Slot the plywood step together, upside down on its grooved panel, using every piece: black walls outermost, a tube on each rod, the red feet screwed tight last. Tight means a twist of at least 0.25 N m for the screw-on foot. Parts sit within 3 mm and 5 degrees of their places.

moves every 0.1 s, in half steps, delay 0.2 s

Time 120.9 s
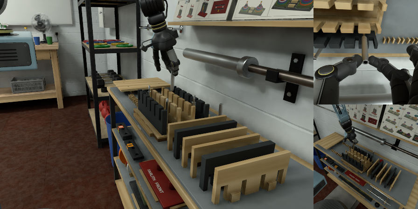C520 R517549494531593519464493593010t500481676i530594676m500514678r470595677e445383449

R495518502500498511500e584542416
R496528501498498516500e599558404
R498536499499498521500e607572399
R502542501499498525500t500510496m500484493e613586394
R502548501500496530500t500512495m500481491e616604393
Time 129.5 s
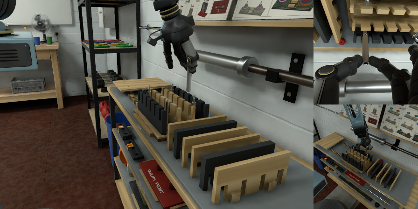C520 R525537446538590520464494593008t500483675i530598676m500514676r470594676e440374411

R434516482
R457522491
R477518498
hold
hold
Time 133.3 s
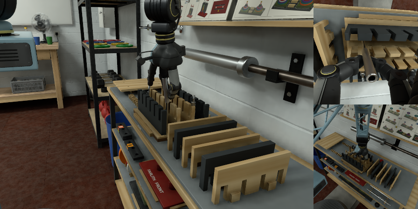C520 R511560441508598518464486592000t500487674i530609669m500509676r470608669e458389387

R482538498499500515500i500495503m500497499r500495502e551576453
R482530496i500499500m500498500r500499500e540558468
R482518496t500501500i500503498m500499500r500504498e527542474
Ri500504498m500499500e518534473
R490500498t500502500m500498499
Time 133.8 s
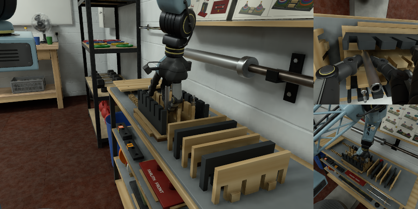C520 R510570441494598517465482592008t500483675i530601674m500514678r470600673e470404378

R491500501t500501499m500498498
hold
Rt500498499m500500498
Rt500493500i500508495m500505499r500509495
R493498502500498500500t500490500i500513491m500508499r500514491
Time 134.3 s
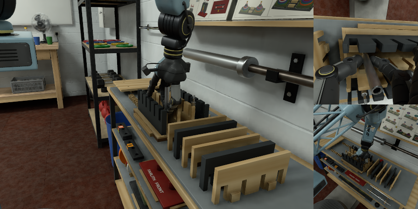C520 R510570441494598518465482592012t500482675i530605672m500517678r470603672e470404378

R496498501t500490500i500513490m500508500r500516489
Rt500496501i500512491m500504501r500512491
Ri500509493r500508493
Ri500506495
Rt500501500r500502498
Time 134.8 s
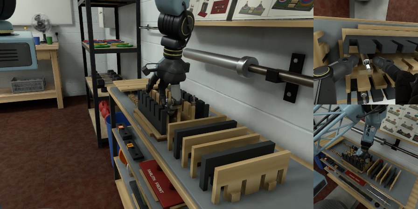C520 R509570441494598518464481591030t500472676i530621660m500525677r470621660e470404378

Rr500503497
Ri500503497r500503497
R497492503r500505496
R497474503r500503497
R498450499
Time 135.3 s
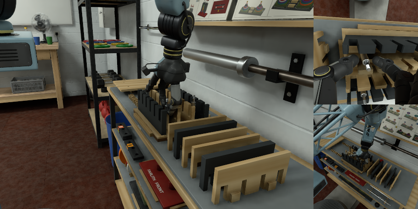C520 R509570441494598518464481591028t500473676i530621660m500525678r470619662e470404378

R501426492r500505496
R508422477t500503500i500503497m500498500
R528444446t500505500m500496500
R547474419497500501500t500505500m500496500
R557494402t500501500m500498500r500502498
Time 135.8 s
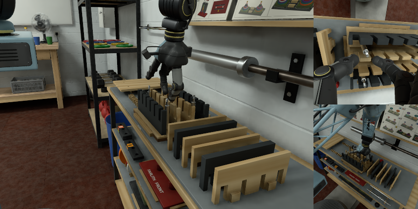C520 R511556438494598517464482591026t500474676i530622660m500524678r470622660e462397374

R559498402t500509497i500501499m500487496r500499500
R557498404498502499500t500501500i500504496m500499500r500502498
R555496403t500506499i500503497m500493498r500502498
R555496403497500497500t500498501i500505496m500505502r500503497e512558438
R555498403i500503497r500505496e516562440
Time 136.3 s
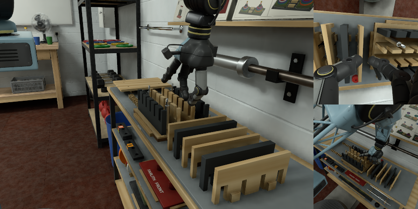C520 R524554416493598516464482592011t500481675i530620661m500515676r470620661e457401359

R555498403496500499500i500505496m500504502e518564445
R555498403r500503497
R557496404496500499500r500504496
R555496403
R556498405497500497500
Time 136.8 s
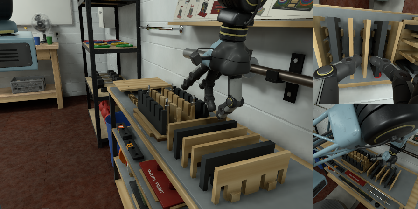C520 R540554388494599515464484592017t500479675i530624657m500519678r470621660e456409347

R553506408
R547528419496502499500e541588468
R533546438496502499500
R518554468
R504542489
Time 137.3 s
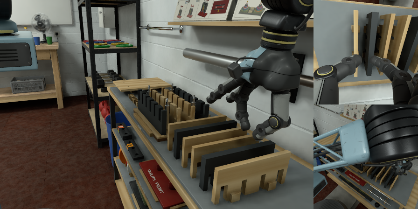C520 R554558365494599513464486592017t500479676i530625657m500519678r470621660e458420339

R499522502
hold
hold
hold
hold
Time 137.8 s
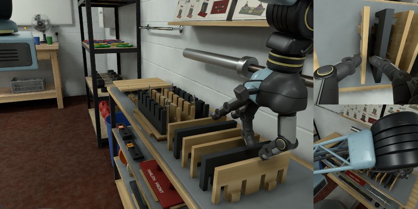C520 R556566362495599513464487592017t500479676i530625657m500519678r470621660e461427337

hold
hold
R497494501
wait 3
R497516501
R497534503
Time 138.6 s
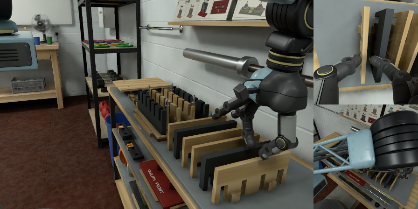C520 R556565362495599512464487592017t500479676i530625657m500519678r470621660e461426337

R497542503503500499500
R499534502
R496520501
hold
hold
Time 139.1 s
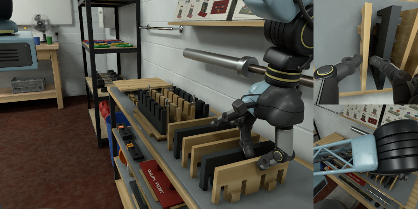C520 R556573362495599514464486592017t500479676i530625657m500519678r470621660e464431336

Rt500501501m500498500r500504497
R498496499t500504501m500494500
Rt500505500
Rt500506500m500494500
Rt500501499m500498499
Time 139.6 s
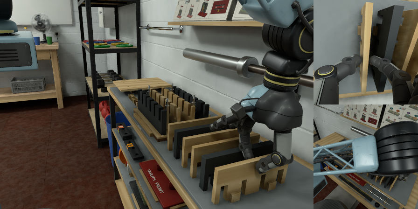C520 R556574362496599514464486592014t500480676i530625657m500517678r470623658e464432336

Rt500511495i500497503m500483492r500497502
Rt500521490i500493506m500467482r500493506
Rt500529484m500457473r500493506
R497492501i500492506m500459474r500492506
R497476501t500528485i500492506m500459474r500492506
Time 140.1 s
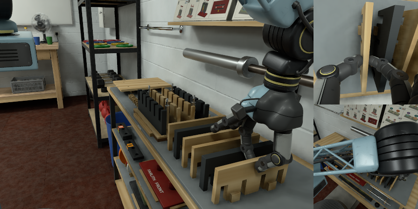C520 R556574362496599514464486592006t500484675i530621661m500513677r470620661e464432336

R497454501i500492506r500492506
R497424501i500492505r500492505e499502497
R497400503i500492505r500492505e494490500
R497386501i500492505r500492505e490482503
R496384505i500492505r500492505e493480508
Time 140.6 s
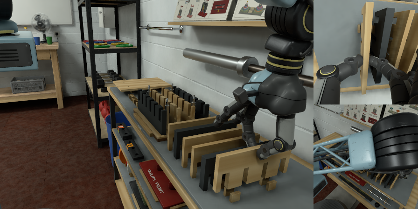C520 R556564362496599513464486592005t500484675i530609669m500513677r470608670e461427336

R490392522e495480513
R481406546e499478519
R468440576e510484525
R459472596e519492528
R455494607497500501500e527498531
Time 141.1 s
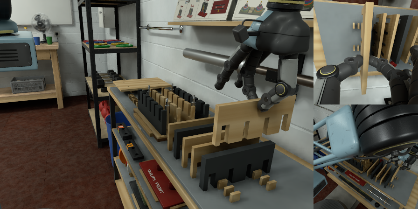C520 R553538368496599513464486592005t500484675i530600674m500513677r470599675e452412340

R456496609
R455494611
R453494611
R453496611
R456496609501498498500
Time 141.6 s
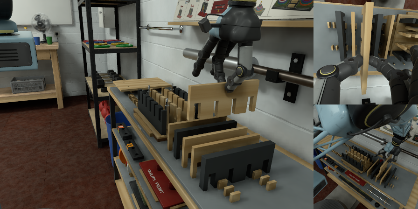C520 R543537395496599512464488593005t500484675i530600675m500513677r470599675e451401352

R454496609
R454494609500500500500e534508536
R453494611e536512536
R456496609500500500500e537512539
R454496609e535512543
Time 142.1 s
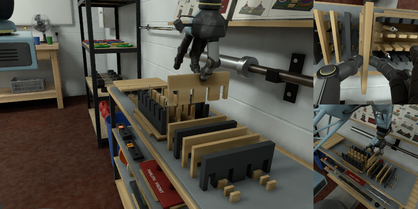C520 R532537423496599511464488593005t500484675i530600675m500513677r470599675e453394366

R454496609e537512545
R451496610500500500500e536512547
R453496611e536514547
R453496611e535516549
R454496609e535518549
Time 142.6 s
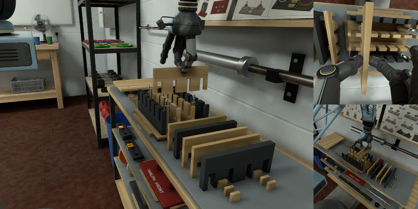C520 R521537450496599510464489593005t500484675i530600675m500513677r470599675e457390382

R454496609498500499500e535518551
R455498605
R463508589
R472520566
R483534536
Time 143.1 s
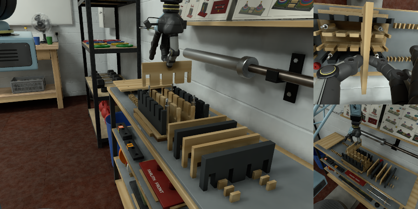C520 R510537477496600509464490593005t500485675i530600675m500513677r470599675e460388400

R493540514
R496528501
hold
hold
hold
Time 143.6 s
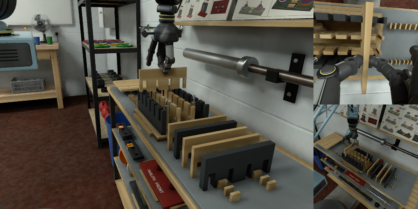C520 R507545484496599509464490593005t500484675i530600675m500513677r470599675e465392408

R497502503503500499500
R497506501506500500500
R497514501
R496522501
R495536502
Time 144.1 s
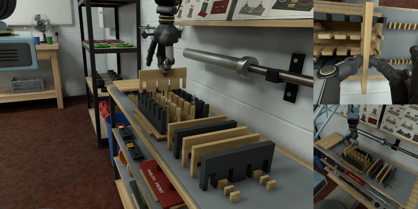C520 R507546484496599512464487592005t500484675i530600675m500513677r470599675e466393407

R497546503
R498546499
R497540501
R496536501503500499500
R497536501504500499500
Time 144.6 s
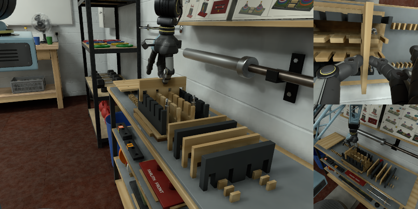C520 R507557484496599512464487592005t500484675i530600675m500513677r470599675e471398410

R498540499506500502500
R497544501506500502500e549562465
R497538501504500501500e544556467
R497528501e535546474
R497514503503500499500e525534477
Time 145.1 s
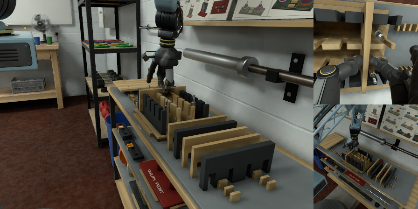C520 R507567484494599516464483592005t500485675i530600675m500513677r470599675e477405410

Re519528471
hold
hold
R497500501t500521490m500467482
Rt500507497m500488495
Rt500499500m500499500
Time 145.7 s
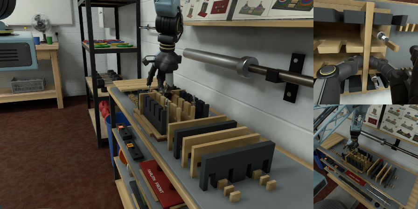C520 R507570484494598517464482592005t500485675i530600675m500513677r470599675e479407410

Rm500501500
Rt500499500
hold
Rt500497500m500502500
Rt500496500m500503500
Rm500503499
Ri500507496r500507496
Ri500514491m500502500r500514491
Ri500519487r500515491
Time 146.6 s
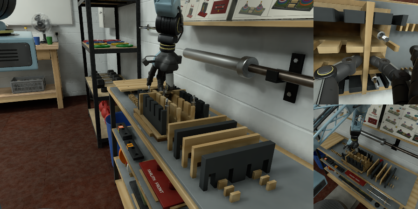C520 R507570484494598518464482592015t500480675i530600675m500518678r470599675e479408410

R497492503t500499501i500516488r500514490
R495476502i500512491r500513490
R496456499i500507494r500510492
R499432491
R506418479t500498500m500502500
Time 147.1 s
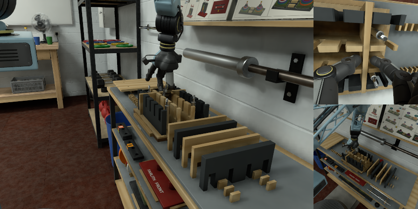C520 R507568484494598518464482592018t500478676i530620661m500519678r470618663e478406409

R520438446i500501499m500503501r500501499
R532470412497500501500m500503500
R541494394
R542498392
R540500391498500499500r500502498
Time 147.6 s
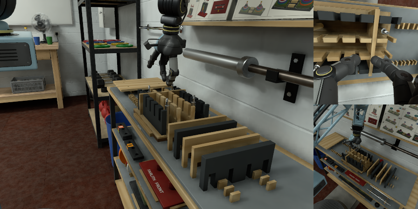C520 R511554473495598517464482592022t500476676i530624657m500522678r470623658e470399396

R540500391e503540403
R539498393e505544406
R541498394498500499500e503546410
R541498394
R541500394
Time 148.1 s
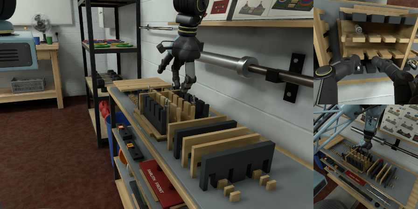C520 R522554445495599516464483592023t500476676i530624657m500523678r470623659e467401376

R542498392
R540496391496500499500
R539498393
R541498394e507558434
R542498392e509562435
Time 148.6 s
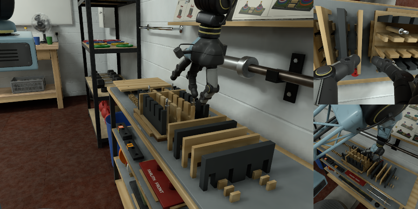C520 R534554417495599516464484592023t500476676i530624657m500523678r470623659e462405360

R542498392498502499500e509562441
R541498394e511564447
R540502397496500499500e516568450
R534522408
R527544425
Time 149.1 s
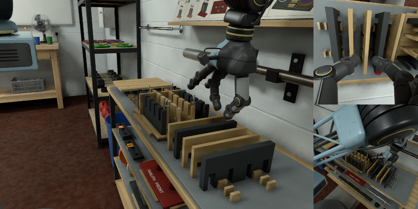C520 R545554390495599515464484592024t500476676i530624657m500523678r470623659e458413346

R516554457
R506546483
R500526500
hold
R497496503
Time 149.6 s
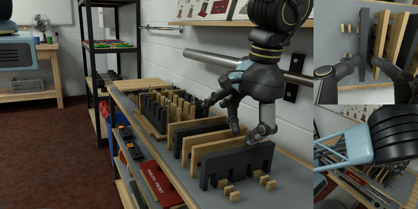C520 R551565373495599514464485592024t500476676i530624657m500523678r470623659e461423339

hold
R497500501
R500514500
R498530499
R497536501
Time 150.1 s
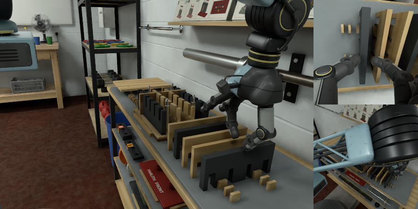C520 R551566373495599513464486592024t500476676i530624657m500523678r470623659e461424340

R497532503
R497518503
hold
hold
Rt500502500m500499500r500502498
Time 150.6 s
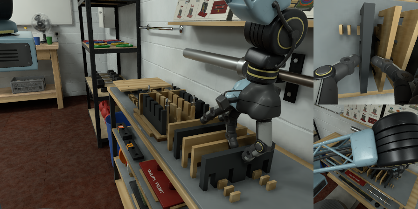C520 R551574373495599513464486592024t500476676i530624657m500523678r470623659e465428339

Rt500505500m500496500
Rt500505500
Rt500505500m500496500
Rt500505500m500496500
Rt500505498m500493498
